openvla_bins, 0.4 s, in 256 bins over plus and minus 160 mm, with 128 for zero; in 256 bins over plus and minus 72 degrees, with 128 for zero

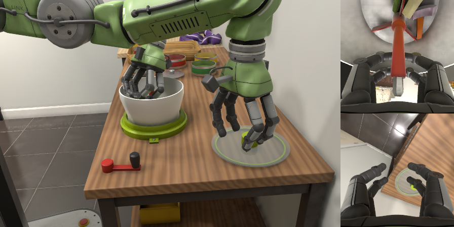R 136 39 566, 5 89 45, -56 -35 75, 46, tips 18 -31 147, 18 31 147, -18 31 146, -18 -31 146. L -89 -36 799, -29 95 5, 75 26 -61, 6, tips 19 12 130, 18 -10 131, -18 -6 130, -18 6 130. Base. Camera 410, -5 -90 -44

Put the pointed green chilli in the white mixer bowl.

142 112 159 128 121 125 93 128 128 128 128 128 128 128 128 128 128 128 128 128 129 129 128 128 128 14 128 132 130 128 121 132 128 122 131 128 134 131 128 128 128
